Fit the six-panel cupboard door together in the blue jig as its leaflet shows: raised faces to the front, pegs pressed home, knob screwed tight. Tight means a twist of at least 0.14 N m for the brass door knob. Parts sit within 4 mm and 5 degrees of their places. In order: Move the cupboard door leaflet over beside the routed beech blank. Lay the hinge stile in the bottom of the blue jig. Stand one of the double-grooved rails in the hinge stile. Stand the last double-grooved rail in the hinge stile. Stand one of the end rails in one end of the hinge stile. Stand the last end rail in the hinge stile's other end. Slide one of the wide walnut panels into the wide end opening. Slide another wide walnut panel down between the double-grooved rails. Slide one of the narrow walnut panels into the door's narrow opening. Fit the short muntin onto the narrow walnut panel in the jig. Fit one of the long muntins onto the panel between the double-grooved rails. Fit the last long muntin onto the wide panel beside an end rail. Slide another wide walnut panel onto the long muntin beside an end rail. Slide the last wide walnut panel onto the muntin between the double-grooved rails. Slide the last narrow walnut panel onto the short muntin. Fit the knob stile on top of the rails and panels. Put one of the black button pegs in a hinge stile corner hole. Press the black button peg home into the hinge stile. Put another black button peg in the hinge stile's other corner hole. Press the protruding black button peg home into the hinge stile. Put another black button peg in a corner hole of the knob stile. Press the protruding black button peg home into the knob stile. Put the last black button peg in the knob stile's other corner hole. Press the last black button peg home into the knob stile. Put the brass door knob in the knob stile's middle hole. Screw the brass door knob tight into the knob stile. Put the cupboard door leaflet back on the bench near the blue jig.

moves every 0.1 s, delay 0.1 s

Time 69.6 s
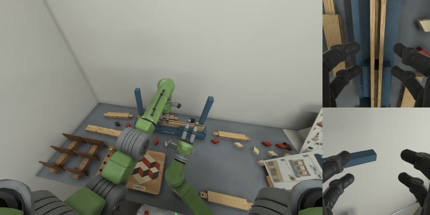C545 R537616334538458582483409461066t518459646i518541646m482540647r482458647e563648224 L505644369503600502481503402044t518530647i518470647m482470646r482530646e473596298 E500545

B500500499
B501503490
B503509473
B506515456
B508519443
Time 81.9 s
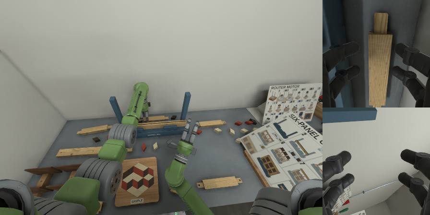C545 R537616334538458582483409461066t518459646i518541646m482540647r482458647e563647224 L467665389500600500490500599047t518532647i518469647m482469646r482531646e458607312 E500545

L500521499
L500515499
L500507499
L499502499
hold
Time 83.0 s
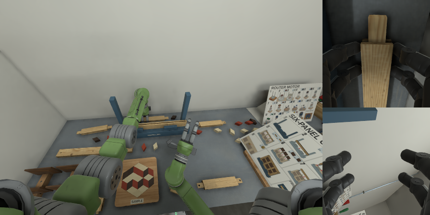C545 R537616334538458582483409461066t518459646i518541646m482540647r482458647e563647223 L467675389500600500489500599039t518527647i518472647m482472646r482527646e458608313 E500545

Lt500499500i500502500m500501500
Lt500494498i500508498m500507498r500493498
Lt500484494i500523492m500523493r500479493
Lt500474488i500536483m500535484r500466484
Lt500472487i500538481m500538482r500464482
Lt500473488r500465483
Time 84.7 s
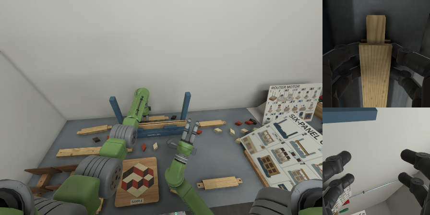C545 R537616333538458582483409461066t518459646i518541646m482540647r482458647e563647223 L467674389499600500489500599031t518522646i518476646m482476646r482522645e458609312 E500545

L500481499
L500476499e500497500
L500474497501499499500e499500499
L500468492505495498500
L501463486510490497500
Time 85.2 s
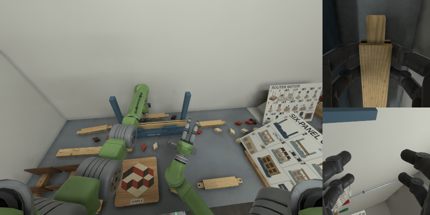C545 R537615333538458582483409461066t518459646i518541646m482540647r482458647e563647223 L467665389500600501489499599031t518522646i518476646m482476646r482522645e458608312 E500545

L502459476514486495500
L503454469516484494500
L504454465516483494500
L505454465515483494500
L506456466514483493500
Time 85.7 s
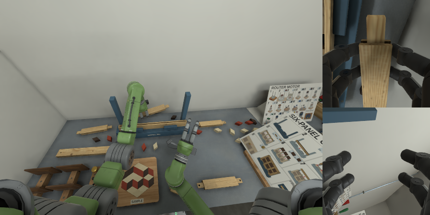C545 R537615334538457582483410461066t518459646i518541646m482540647r482458647e563647224 L469643378504596528464475590031t518522646i518476646m482476646r482522645e457620293 E500545

L506456466515483493500
L506457466515482492500
L507457464516481491500
Re500499500 L508457463517479490500e506508472
L508459464518478489500
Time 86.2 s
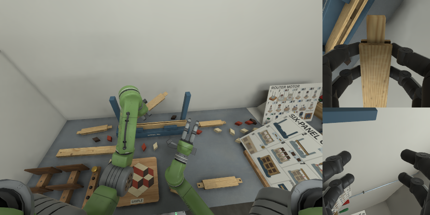C545 R537616334538457582483409461066t518459646i518541646m482540647r482458647e563648224 L472620361502583556434459563031t518522646i518476646m482476646r482522645e457624274 E500545

L508463467517477487500
L508467470517476485500
L507472474517477484500
L506477478516477483500
L505482482515477481500
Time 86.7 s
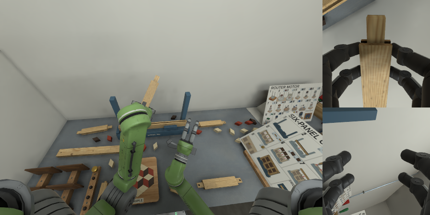C545 R537616334538458582483409461066t518459646i518541646m482540647r482458647e563647224 L475600345491561579407466516031t518522646i518476646m482476646r482522645e461629263 E500545

L505486486515478480500
L504491489514480479500
L503494492514480478500
L502497496513481476500
L501499499512483475500e503506499
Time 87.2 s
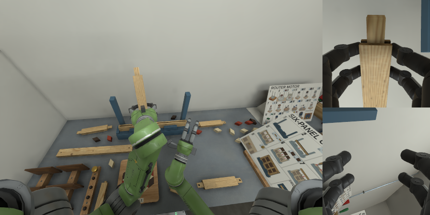C545 R537616334538458582483409461066t518459646i518541646m482540647r482458647e563647224 L477594339478545586404504473031t518522646i518476646m482476646r482522645e465632257 E500545

L500501501511484474500
L499502502511485474500
L498503504511486473500
L497505505511487472500t500475490m500537481r500466484
L496505507511488471500
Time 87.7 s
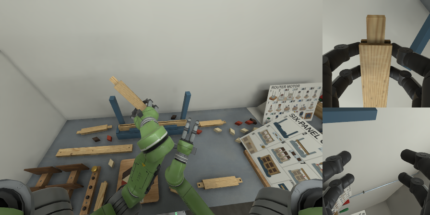C545 R537615334538458582483409461066t518459646i518541646m482540647r482458647e563647224 L477593340472539588429553454031t518522646i518476646m482476646r482522645e465634257 E500545

L496505507510490471500
L496506508510491471500
L496506508510491471500
L495506508510492470500
L495505508510493470500
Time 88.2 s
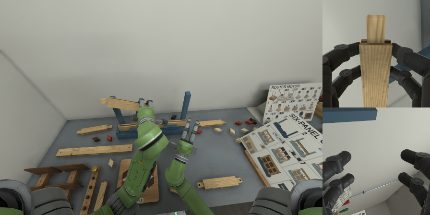C545 R537615334538458582483409461066t518459646i518541646m482540647r482458647e563647224 L475597344475537590478588458031t518522646i518476646m482476646r482523645e462637256 E500545

L495505508511494470500
L495505507511494470500
L496505507511495470500
L496504507511496470500
L496504506511496470500
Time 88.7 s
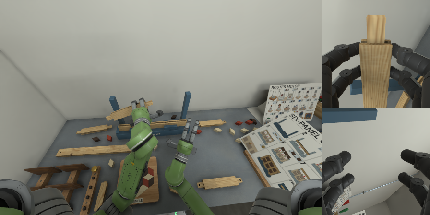C545 R537615334538458582483409461066t518459646i518541646m482540647r482458647e563647224 L473600349484531594534591476031t518522646i518476646m482476646r482523645e456641252 E500545

L496504506511496470500
L496503506511496469500
L496503505511497470500
L497503504512497470500
L498502504512496470500
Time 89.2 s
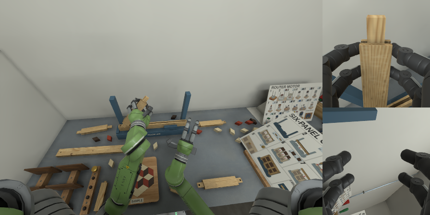C545 R537615334538458582483409461066t518459646i518541646m482540647r482458647e563647224 L471601353491519598580560496031t518522646i518476646m482476646r482523645e451644245 E500545

L499502503511497471500
L499502502511497472500
L499502501510497476500
L500501501508498480500
L500500500505499488500
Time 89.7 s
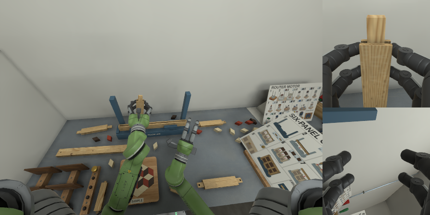C545 R537615334538458582483409461066t518459646i518541646m482540647r482458647e563647224 L471602356491503600599512509031t518522646i518476646m482476646r482523645e448647239 E500545

hold
hold
hold
L499503506
L498506512
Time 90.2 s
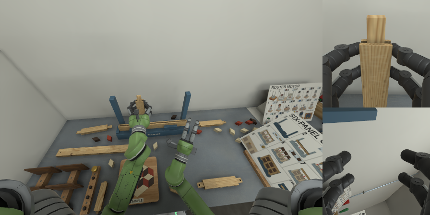C545 R537615334538458582483409461066t518459646i518541646m482540647r482458647e563647224 L471603356490500600600501510031t518522646i518476646m482476646r482523645e447647238 E500545

L499508511
L499508506
L500508502
L500507499
hold
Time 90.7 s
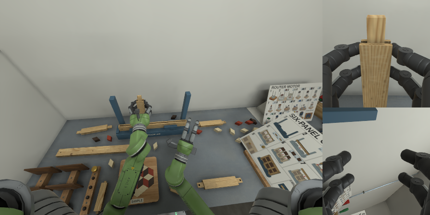C545 R537615334538458582483409461066t518459646i518541646m482540647r482458647e563647224 L470607360490500600600501510031t518522646i518476646m482476646r482523645e448648239 E500545

hold
hold
L500508499500499500500
L500515499
L500516499
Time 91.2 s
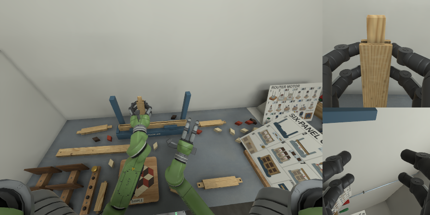C545 R537615334538458582483409461066t518459646i518541646m482540647r482458647e563647224 L470609360490500599599501510031t518522646i518476646m482476646r482523645e447648238 E500545

L500511499
L500507499
L500502499
hold
hold
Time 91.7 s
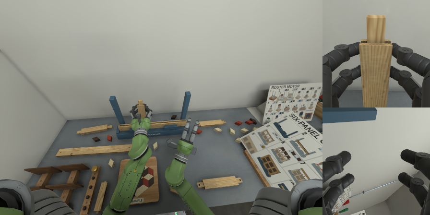C545 R537615334538458582483409461066t518459646i518541646m482540647r482458647e563647224 L470614360489499599599501511031t518523646i518476646m482476646r482523646e446649236 E500545

Lt500487496i500520493m500520493r500482494
Lt500501500i500501500m500501500r500499500
Li500499500m500499500r500501500
Lt500501500i500499500m500499500r500501500
Lt500501500i500499500m500499500r500501500
Lt500502500i500498500m500498500r500502500
Lt500510500i500492500m500492500r500509500
Lt500512500i500488500m500488500r500512500
Lt500509500i500492500m500491500r500509500
Lm500496500
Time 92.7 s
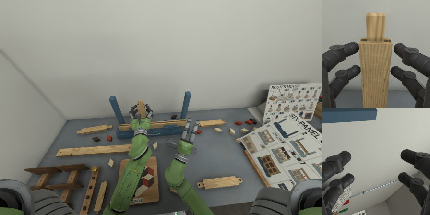C545 R537615334538458582483409461066t518459646i518541646m482540647r482458647e563647224 L470615360489500599599501511050t519533646i518467646m482467646r482532646e446649236 E500545

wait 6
L500500500
hold
hold
hold
R501500499 L501498485
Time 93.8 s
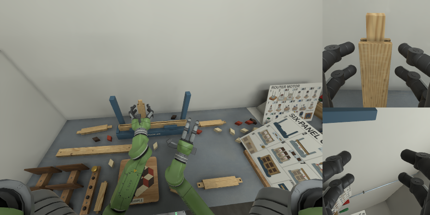C545 R537615334538458582483409461066t518459646i518541646m482540647r482458647e563647224 L470615360489500599599501511058t519537646i518463646m482463646r482536646e446649236 E500545

R503500499 L502496471
R504499499 L499492466498501502500
R504499498 L495486471495501505500
R504499498 L486476487492502509500
R504500500 L477467503489503512500
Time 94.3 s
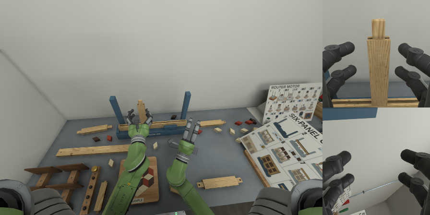C545 R539615334538457582483409461066t518459646i518541646m482540647r482458647e563647223 L469610348491504599599507509058t519537646i518463646m482463646r482536646e441647229 E500545

R505500501 L472462511487504513500
R506500501 L471462513487505513500e522489551
R506500500 L468463514487505514500e515485562
R506500499e500496497 L465464515486505515500e505474566
R506500499e500501495 L461468516484505515500
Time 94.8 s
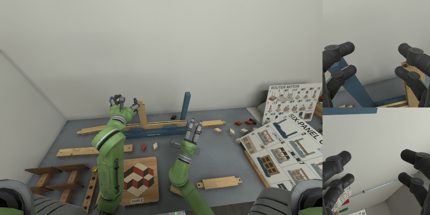C545 R542616334538458582483409461066t518459646i518541646m482540647r482458647e563647221 L453593354495525597595532497058t519537646i518463646m482463646r482536646e450643249 E500545

R506499499e500502495 L458472516483506516500
R507499499e500500495 L454477516482506517500
R507499499e499498495 L452484516481507518500
R508499499e499498495 L450495515480507518500
R508499499 L450505513479508518500
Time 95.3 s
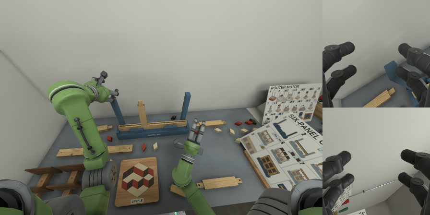C545 R545616334538458582483409461066t518459646i518541646m482540647r482458647e564647218 L429582363493553585579554472058t519537646i518463646m482463646r482536646e442621277 E500545

R508500498 L455518511479508517500
R508500498 L459528510480508516500
R509499499 L465537509480507515500
R509499499 L470542507481507513500
R508500499 L475547505483507511500
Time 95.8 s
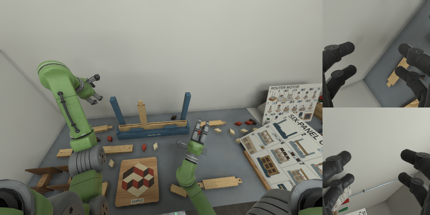C545 R550616334538458582483409461066t518459646i518541646m482540647r482458647e563646215 L407596368485578561556558440058t519537646i518463646m482463646r482536646e432609287 E500545

R507500499 L479549503484506510500e497515508
R507500498e498499496 L483550502485505509500e498518508
R507499498 L485551502485505507500e499517506
R507499499e498498497 L488551501485506506500e500516505
R506500499e497499497 L490553500485506506500
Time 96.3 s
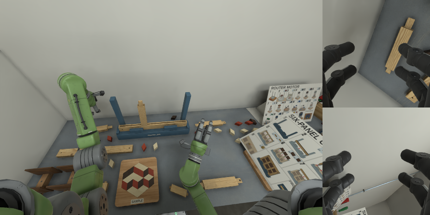C545 R553616334538458582483409461066t518459646i518541646m482540647r482458647e562645212 L396622370478590538539544419058t519537646i518463646m482463646r482536646e430614291 E500545

R506499499e497498497 L492552500485505505500
R505500499e497499498 L494553500484505504500
R505500499e498500498 L496553500483505504500
R505500499e498499498 L497551500483505503500
R504500499 L498542500482505501500
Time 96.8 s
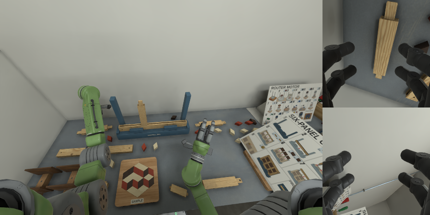C545 R556616334538458582483409461066t518459646i518541646m482540647r482458647e560645211 L391651369474596512528519406058t519537646i518463646m482463646r482536646e431621294 E500545

R503500499 L500531500483505499500
R503499498 L501516500490503499500
R502499498
hold
hold
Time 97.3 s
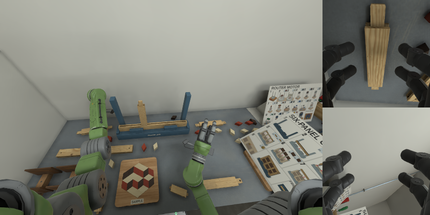C545 R557616334538458582483409461066t518459646i518541646m482540647r482458647e560644209 L391662369475597494522500403058t519537646i518463646m482463646r482536646e430617301 E500545

hold
hold
R501500500
R501500500
hold
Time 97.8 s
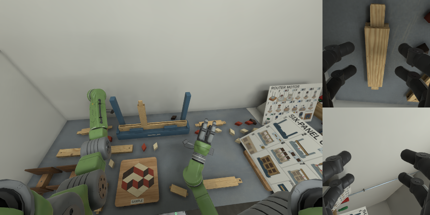C545 R557616334538458582483409461066t518459646i518541646m482540647r482458647e560644209 L391662369475597494523500403058t519537646i518463646m482463646r482536646e430618301 E500545

hold
L502509499t500501500i500499500m500499500r500502500
L503519500
L503523499
L501520499
L501517499
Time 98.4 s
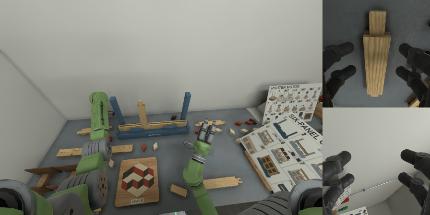C545 R557616334538458582483409461066t518459646i518541646m482540647r482458647e559644210 L392669369475597494523500403059t519537646i518462646m482463646r482538646e431620300 E500545

L500513499
L500506499
hold
hold
hold
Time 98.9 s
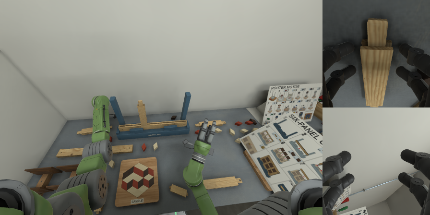C545 R557616334538458582483409461066t518459646i518541646m482540647r482458647e559644210 L392674369475597494523500403059t519538646i518462646m482462646r482538646e431621300 E500545

hold
Lt500495500i500505500m500505500r500495500
hold
Lt500495500
Lt500495500i500505500m500505500r500496500
Lt500495500i500505500m500504500r500496500
Lt500495500i500505500m500504500r500496500
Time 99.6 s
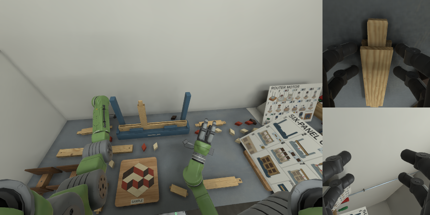C545 R557616334538458582483409461066t518459646i518541646m482540647r482458647e559644210 L392674369475597494523500403049t519532646i518467646m482467646r482533646e431621299 E500545

Lt500495500i500505500m500504500r500496500
Lt500495500i500505500m500504500r500496500
Lt500496500i500505500m500504500r500496500
Lt500501500i500505500m500504500r500496500
Lt500501500i500499500m500499500r500496501
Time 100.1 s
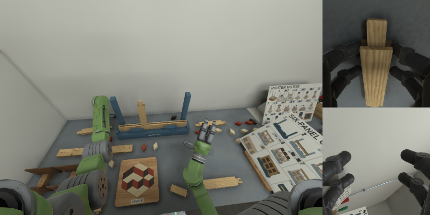C545 R557616334538458582483409461066t518459646i518541646m482540647r482458647e559644210 L392674369475597494523500403036t519525647i518473647m482472646r482527646e431621299 E500545

L501500499t500499500i500501500m500501500r500501501
Lt500488497i500515496m500515496r500486496
Lt500478492i500530488m500530489r500471488
Lt500472488i500539481m500539482r500462481
Lr500463482
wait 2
